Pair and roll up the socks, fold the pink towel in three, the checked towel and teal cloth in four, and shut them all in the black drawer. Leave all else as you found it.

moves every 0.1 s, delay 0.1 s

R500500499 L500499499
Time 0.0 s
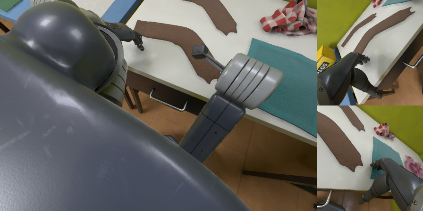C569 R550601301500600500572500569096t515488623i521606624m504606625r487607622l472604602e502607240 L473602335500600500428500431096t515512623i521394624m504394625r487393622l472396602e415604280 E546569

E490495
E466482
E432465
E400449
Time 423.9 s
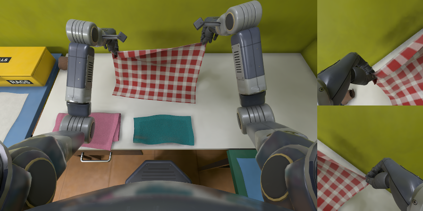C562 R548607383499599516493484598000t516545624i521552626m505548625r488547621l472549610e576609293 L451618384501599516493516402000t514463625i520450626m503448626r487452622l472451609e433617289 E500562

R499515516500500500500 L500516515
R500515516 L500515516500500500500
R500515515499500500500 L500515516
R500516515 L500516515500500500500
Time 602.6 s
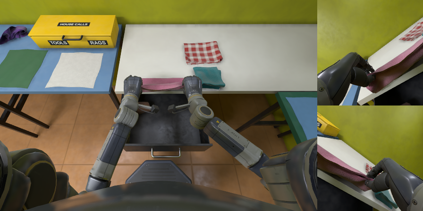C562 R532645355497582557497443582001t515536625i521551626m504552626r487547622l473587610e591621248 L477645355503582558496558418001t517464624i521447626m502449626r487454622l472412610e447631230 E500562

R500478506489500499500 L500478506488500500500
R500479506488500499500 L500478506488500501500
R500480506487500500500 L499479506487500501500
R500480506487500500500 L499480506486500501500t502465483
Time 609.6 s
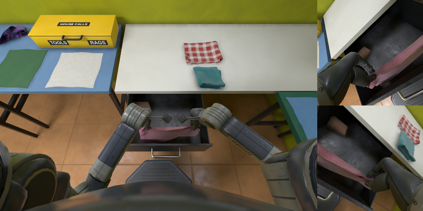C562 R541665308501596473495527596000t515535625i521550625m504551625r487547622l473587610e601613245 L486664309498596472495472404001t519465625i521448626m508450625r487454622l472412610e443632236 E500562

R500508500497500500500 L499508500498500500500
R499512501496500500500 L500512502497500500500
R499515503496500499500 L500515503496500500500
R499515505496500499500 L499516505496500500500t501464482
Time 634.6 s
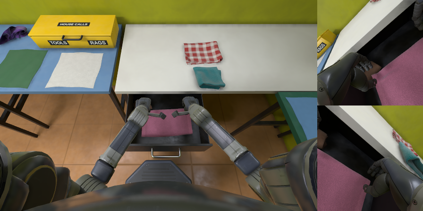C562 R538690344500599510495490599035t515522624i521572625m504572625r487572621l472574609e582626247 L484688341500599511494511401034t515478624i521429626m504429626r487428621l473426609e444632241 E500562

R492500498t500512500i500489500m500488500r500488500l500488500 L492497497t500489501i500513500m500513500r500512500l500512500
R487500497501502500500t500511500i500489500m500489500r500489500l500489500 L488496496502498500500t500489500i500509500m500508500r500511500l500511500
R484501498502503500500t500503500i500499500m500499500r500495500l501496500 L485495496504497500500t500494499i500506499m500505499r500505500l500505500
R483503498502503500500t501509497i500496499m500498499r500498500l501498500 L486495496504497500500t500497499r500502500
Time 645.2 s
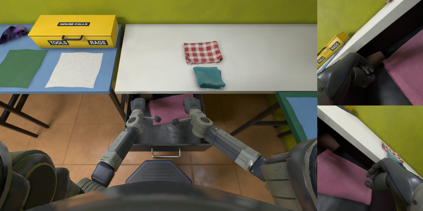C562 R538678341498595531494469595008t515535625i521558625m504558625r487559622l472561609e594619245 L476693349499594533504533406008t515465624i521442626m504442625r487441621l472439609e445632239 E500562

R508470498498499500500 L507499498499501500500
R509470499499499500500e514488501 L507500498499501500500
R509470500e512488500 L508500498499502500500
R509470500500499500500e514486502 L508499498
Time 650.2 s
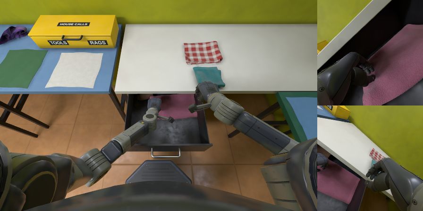C562 R547647340498596527491473596008t515535625i521558625m504558625r487559622l472561609e611602249 L499703355505595531487531406007t515464624i521442626m504442625r487441621l472439609e444631261 E500562

L499490496
L499482492t499501500
L499475485499500500500
L499472478t501500500
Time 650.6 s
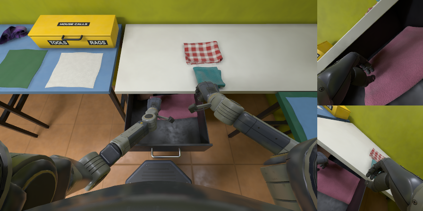C562 R547647339498596527491473596008t515535625i521558625m504558625r487559622l472561609e611602249 L498698352505595530487531406008t514465624i521442626m504442625r487441621l472439609e443632253 E500562

L499473473498500501500
L498473476
L497472484499501500500t500499500
L497470491
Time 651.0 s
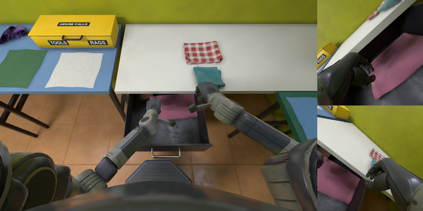C562 R547647340498596527491473596008t515535625i521558625m504558625r487559622l472561609e611602249 L498686342504596528486528405008t515465624i521442626m504442625r487441621l472439609e443632241 E500562

L497469495501501500500
L497468496
L496466496501501500500
L495465496
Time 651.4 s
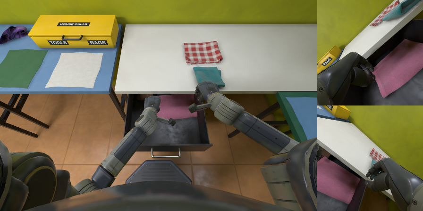C562 R547647340498596527491473596008t515535625i521558625m504558625r487559622l472561609e611602249 L497672340504596529485529406007t515464624i521442626m504442625r487441621l472439609e444632236 E500562

L495463497501501500500
L495464498
L495468498501501499500
L496474499
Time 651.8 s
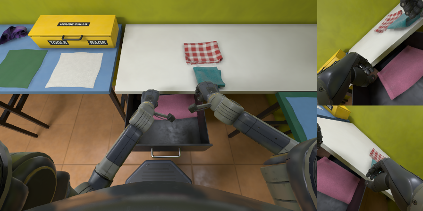C562 R547647340498596527491473596008t515535625i521558625m504558625r487559622l472561609e611602249 L495658339505595530484530406007t515464624i521442626m504442625r487441621l472439609e444632235 E500562

L497481499
L498488499
hold
L499499500
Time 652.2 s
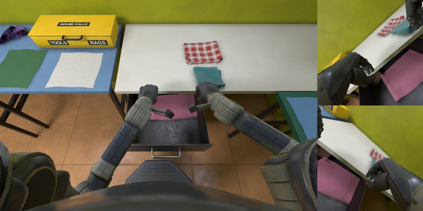C562 R547647340498596527491473596008t515535625i521558625m504558625r487559622l472561609e611602249 L494649339506595530484531406007t515464624i521442626m504442625r487441621l472439609e444632236 E500562

hold
hold
B501497500
B503487500
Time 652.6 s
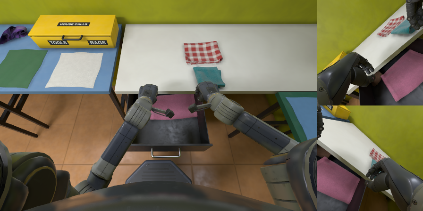C562 R547647340498596527491473596008t515535625i521558625m504558625r487559622l472561609e612602249 L494650339506595530484531406007t515464624i521442626m504442625r487441621l472439609e444632237 E500562

B506472500
B508459500
B510450500
B511446500
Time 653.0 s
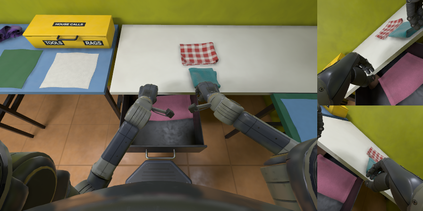C562 R548647340498596527491473596008t515535625i521558625m504558625r487559622l472561609e616602250 L495650339506595530484531406007t515464624i521442626m504442625r487441621l472439609e448632238 E500562

B511446500
B510451500
B509459500
B507470500
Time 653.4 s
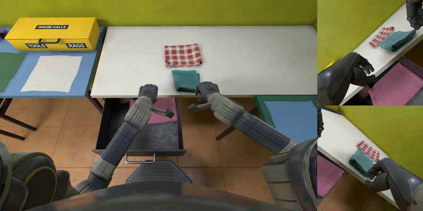C562 R547647340497596527491473596008t515535625i521558625m504558625r487559622l472561609e612602249 L493650339505595530483531406007t515464624i521442626m504442625r487441621l472439609e444632237 E500562

B503484500
hold
hold
hold
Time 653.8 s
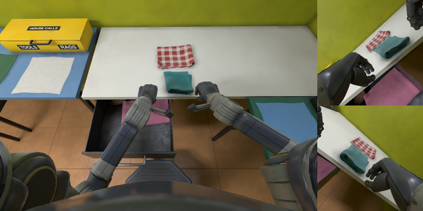C562 R546647339497596527491473596008t515535625i521558625m504558625r487559622l472561609e609603249 L493650339505595530484531406007t515464624i521442626m504442625r487441621l472439609e442632236 E500562

hold
hold
hold
hold
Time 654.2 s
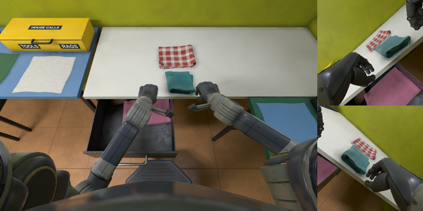C562 R547647340498596527491473596008t515535625i521558625m504558625r487559622l472561609e611602249 L494650339506595530484531406007t515464624i521442626m504442625r487441621l472439609e443632237 E500562

hold
hold
hold
Re496506495
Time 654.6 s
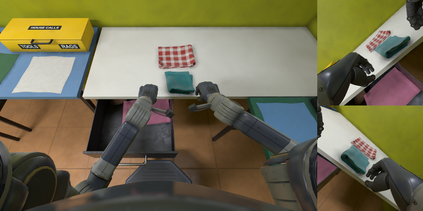C562 R547647340498596527491473596008t515535625i521558625m504558625r487559622l472561609e611602249 L494650339506595530484531406007t515464624i521442626m504442625r487441621l472439609e444632237 E500562

Re487516487
Re481523481
Re477524480
Re475523481
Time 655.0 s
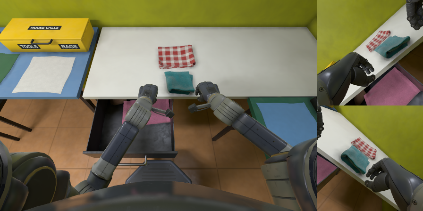C562 R547647340498596527491473596008t515535625i521558625m504558625r487559622l472561609e604611242 L494650339506595530484531406007t515464624i521442626m504442625r487441621l472439609e444632237 E500562

Rt500498500i500502500m500502500r500502500l500502500e475520483 Lt500502500i500498500m500498500r500498500l500498500
R505498501t500490500i500510500m500511500r500510500l500509500 L503500499501500500500t500511500i500490500m500489500r500490500l500491500
R511495504499499500500t500482500i500518500m500518500r500516500l501514500 L508500499503500500500t500519500i500481500m500482500r500484500l500485501
R520493508498497500500t500479500i500521500m500516500r500520500l500516500 L514500500506500499500t500524500i500476500m500478500r500479500l500477500
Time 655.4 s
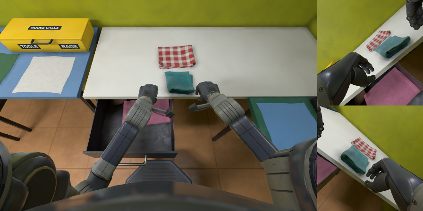C562 R548647340498596527491473596014t515532625i521562625m504562625r487562622l472564609e598616238 L494650339506595531484531406014t515468625i521439626m504438625r487438622l472436609e444632237 E500562

R527491512497496500500m500514500l501512500 L519500500507499499500t500526500i500474500m500477500r500476500l500476498
R531490515496496499500r500508500l500508500 L522500499508499499500t500520500i500481500m500481500r500480500l500482496
R531490516497497499500l500506500 L523500499509500498500i500490499l501491497
R529492517497497500500e520474514 L522500499508500498500r500495500
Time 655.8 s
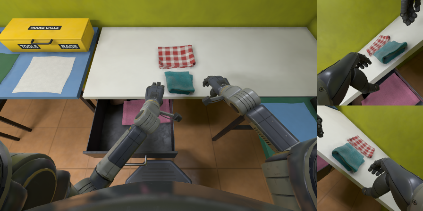C562 R561643346497598522485478596055t515512625i521582625m504582625r487582622l473582610e611603245 L503650340507591542485542411078t515500625i521406626m504408626r487407622l472406608e442632239 E500562

R528494518497496500500 L521500499508499499500l500497499
R527496519497496499500 L521500499508499499500
R527497520496496499500 L521501500508499499500
R526499521496496499500 L520502500508499499500
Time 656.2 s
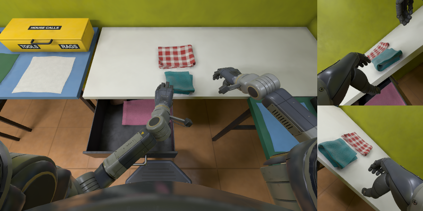C562 R572641353497598517480482596056t515511625i521582625m504582625r487583622l472585610e617593250 L512650340508586551486552415082t515502625i521405625m504405626r487404622l473404607e442632243 E500562

R525499522496495499500 L520503500508499498500
R524500523495495499500 L521505500507498498500
R524500525495495498500 L520506500507498499500
R521500524496496498500 L518505500507498499500
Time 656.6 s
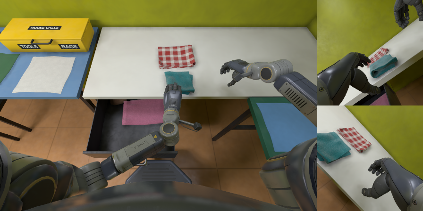C562 R585641364497600509472491596056t515511625i521582625m504582625r487583622l473585610e620581264 L523651341508578562490562423082t515502625i521405625m504405626r487404622l472403606e445632255 E500562

R517501521497496499500 L516505499506499499500
R512501515498497499500 L512503499505499499500
R508500510498498499500 L507502499
R504499505 L503501499501500500500
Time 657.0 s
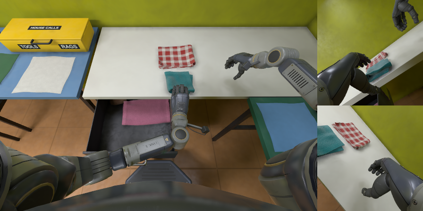C562 R592642372499600504467496594056t515511625i521582625m504582625r487583622l473585610e617581271 L529653341508572569492569428082t515502625i521405625m504405626r487404622l472403606e448631262 E500562

hold
hold
hold
hold
hold
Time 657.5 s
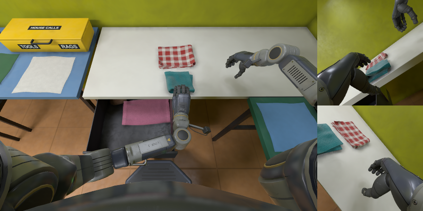C562 R593642373499600503466497594056t515511625i521582625m504582625r487583622l473585610e617581272 L530654341507572569492569428082t515502625i521405625m504405626r487404622l472403606e448630262 E500562

L499500499
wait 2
L499500502t500502500i500497500m500496500r500497500l500498499
L499501506
L500503510501499500500
L500504513t500501500
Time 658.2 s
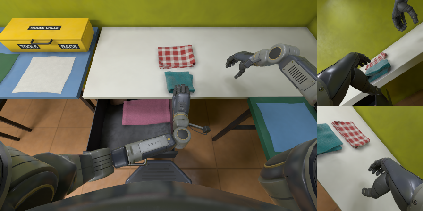C562 R593642373499600503466497594056t515511625i521582625m504582625r487583622l473585610e617581272 L530654343507572569492569428087t515504625i521402625m504402626r487402622l473403606e449630264 E500562

L500506514501499499500
L500507513
L500507511
L499508510501500500500
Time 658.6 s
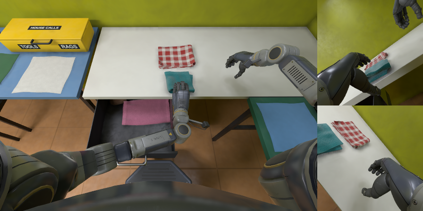C562 R593642373499600503466497594056t515511625i521582625m504582625r487583622l473585610e617581272 L530657348507571570493570429088t515505625i521402625m504401626r487402622l473403606e451629267 E500562

L499510509
L499511509
L499512508
L498513505
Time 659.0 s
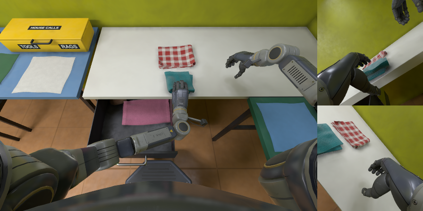C562 R593642373499600503466497594056t515511625i521582625m504582625r487583622l473585610e617581272 L530662354507571571493571430088t515505625i521402625m504401626r487402622l473403606e453628271 E500562

L497513502
L495512500
L494511497
L493510496
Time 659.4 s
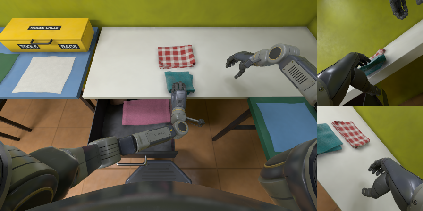C562 R593642373499600503466497594056t515511625i521582625m504582625r487583622l473585610e617581272 L529668355507571571493571430088t515505625i521402625m504401626r487402622l473403606e453627271 E500562

L494507497
L495504497500499500500
Lm500501500
hold
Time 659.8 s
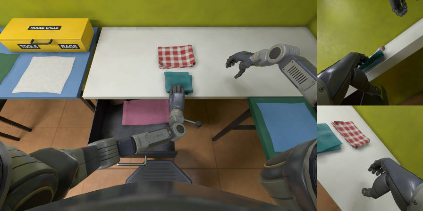C562 R593642373499600503466497594056t515511625i521582625m504582625r487583622l473585610e617581272 L527671353506570571494571430089t515505625i521401625m504400625r487401622l473403606e453628271 E500562

hold
L499501498m500502500
L499502495i499502501
L499502492
L499501489m500503500r501501499
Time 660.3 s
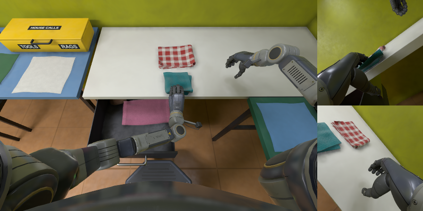C562 R593642373499600503466497594056t515511625i521582625m504582625r487583622l473585610e617581272 L527671352506570571494571430090t515505625i521400625m504400625r487401622l473403606e453628270 E500562

L499501488501500500500i500504501
L499501489m500504500
L500501489i500504501
L500501488500500500500r500501501
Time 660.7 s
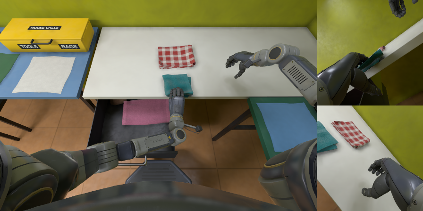C562 R593642373499600503466497594056t515511625i521582625m504582625r487583622l473585610e617581272 L527671348506569572494572431089t515505625i521401625m504401625r488401621l473403606e452629268 E500562

L500502488i500504501m500504500
L500502488501501500500
L499501489r499501500
L499501490i500505500
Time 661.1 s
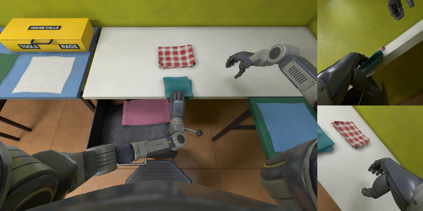C562 R593642373499600503466497594056t515511625i521582625m504582625r487583622l473585610e617581272 L527671344507568573494573432089t515505625i521401626m504401625r488401622l473403606e451629266 E500562

L499501493
L500501495500500500500
Lr500500501
L500501498m500503501
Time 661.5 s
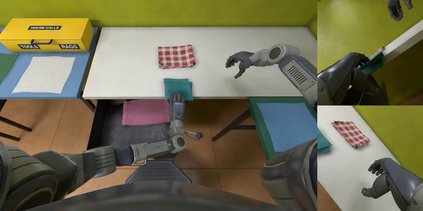C562 R593642374499600503466497594056t515511625i521582625m504582625r487583622l473585610e617581272 L527671342506568573494573432087t515505625i521403625m504402625r487401622l473403606e451630265 E500562

Li501503501
Lm500502501
hold
Li500502501
Lm501502500r500500499
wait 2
Lr501501500
Lt500496500i500504500m500505500r500506500l500505502
L499499501
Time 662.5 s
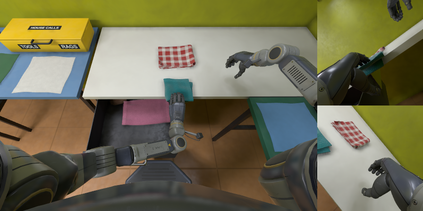C562 R593642374499600503466497594056t515511625i521582625m504582625r487583622l473585610e617581272 L527671342506568573494574433087t515505625i521402626m504402625r488401621l473403606e451630265 E500562

L499498501m500505500r500506500l500505502
L499498501t500497500i500505500m500505500r500506500l499506501
L500498501t500497500m500505500r500506500l499505500
L500498501t500497500i500505500m500505500r500506500
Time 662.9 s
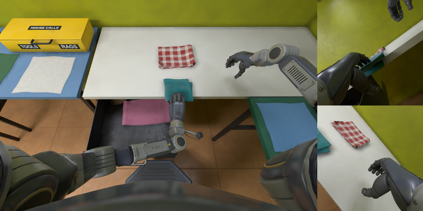C562 R593642374499600503466497594056t515511625i521582625m504582625r487583622l473585610e617581272 L527670342506568573494573432078t515500625i521406625m504406625r488408621l473414610e450630265 E500562

L500498501500500499500t500497500i500505500m500505500r500506501l500500499
L499498501t500497500i500505500m500505500r500506501l500504500
L499498501500500500500t500497500i500506500m500505500r500505500l500505500
L500498501t500497499i500506500m500505500r500505500
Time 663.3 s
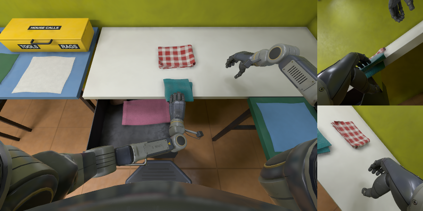C562 R593642373499600503466497594056t515511625i521582625m504582625r487583622l473585610e617581272 L527669343507568573494574433070t515496625i521410625m504411625r488414622l473417609e450630265 E500562

L500497501t500497499i500506500m500505500r500505500l500504500
L500497501t500496500i500506500m500505500r500505500l500505500
L499498501t500494500i500506500m500505500r500505500l500505500
L499498501t500494500i500506500m500505500r500505500l500505500
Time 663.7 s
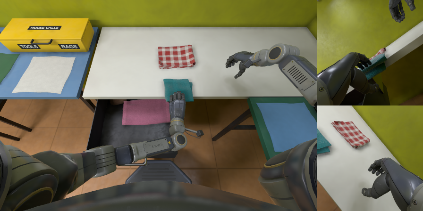C562 R593642373499600503466497594056t515511625i521582625m504582625r487583622l473585610e617581272 L527668344506568573494574433061t515492624i521415625m504416625r488418622l472423609e450630265 E500562

L500497501t500495500i500505500m500505500r500505500l500505500
L500497501t500495500i500505500m500505500r500505500l500505500
L499497501t500495500i500505500m500505500r500505500l500505500
L499497502t500496500i500505500m500505500r500506500l500505500
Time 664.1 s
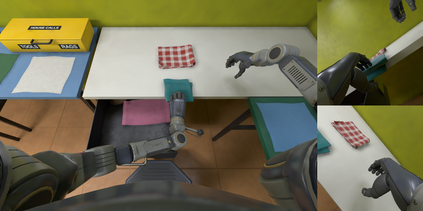C562 R593642373499600503466497594056t515511625i521582625m504582625r487583622l473585610e617581272 L527668344506568573494574433051t515486624i521419625m504420625r488423622l472429609e450630265 E500562

L499498502501500500500t500496500i500505500m500505500r500506500l500505500
L500498501t500496500i500505500m500505500r500506500l500505500
L500497501t500496500i500505500m500505500r500506499l500505500
L499497501t500496500i500505500m500505500r500506499l500505500
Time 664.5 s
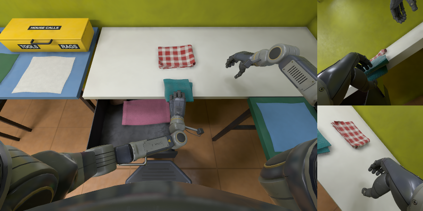C562 R593642373499600503466497594056t515511625i521582625m504582625r487583622l473585610e617581272 L527666345506567574494574433040t515481624i521425625m504426625r487429622l472435609e450629266 E500562

L499498501t500496500i500505500m500505500r500506500l500505500
L499498501t500496500i500505500m500505500r500505500l500506500
L499497501t500496500i500505500m500506500r500506500l500506500
L499497501t500496500i500506500m500506500r500506500l501506500
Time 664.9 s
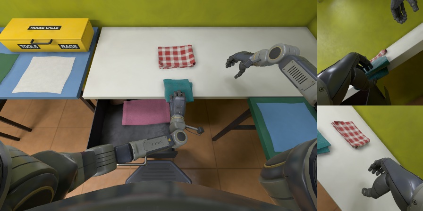C562 R593642373499600503466497594056t515511625i521582625m504582625r487583622l473585610e617581272 L527665346506567574494574433030t515476624i521430626m504431626r487435622l472442609e450629266 E500562

L499498501t500495500i500506500m500506500r500506500l501506500
L500498501t499495500i500506500m500506499r500507499l500506500
L500498501t499495500i500507499m500507499r500507499
L499499500t500495500i500507499m500506499r500507499
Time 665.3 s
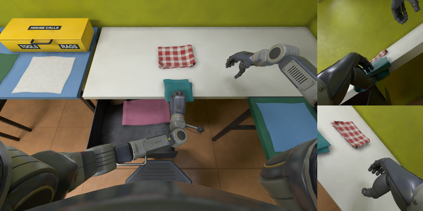C562 R593642373499600503466497594056t515511625i521582625m504582625r487583622l473585610e617581272 L528664347506567574494574433017t515470624i521437626m504438626r487442622l472450610e450629266 E500562

Lt500495500i500506500m500506500r500506500
Lt500494500i500506500m500506500r500506500
Lt500493499i500507499m500506499r501507499
Lt500492499i500509499m500508499r501507499
